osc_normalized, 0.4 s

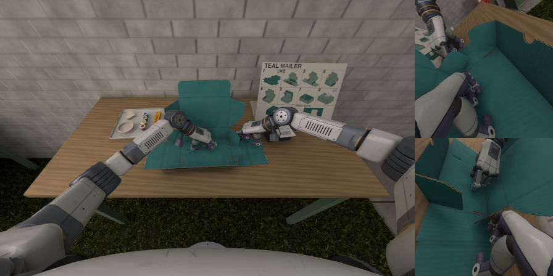R 573 -190 803, 1 0 -100, 40 91 0, 28, tips 16 17 107, 16 76 108, 6 43 74, -10 40 66, -22 39 60. L 547 20 779, 1 0 -100, -5 100 0, 29, tips 15 -16 107, 16 -78 107, 6 -44 74, -10 -40 66, -22 -40 59. Base. Head 0 50. Camera 123 0 1367, 65 0 -76, 0 -100 0

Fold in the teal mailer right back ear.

[-0.031, 0.274, 0.020, -0.001, 0.005, -0.156, 0.41, 0.000, 0.000, 0.000, 0.000, 0.000, 0.000, 0.000, 0.000, 0.000, 0.000, 0.000, 0.000, 0.000, 0.000, 0.000, 0.000, 0.000, 0.000, 0.000, 0.000, 0.000, 0.36, 0.000, 0.000, 0.000, 0.000, 0.000, 0.000, 0.000, 0.000, 0.000, 0.000, 0.000, 0.000, 0.000, 0.000, 0.000, 0.000, 0.000, 0.000, 0.000, 0.000]
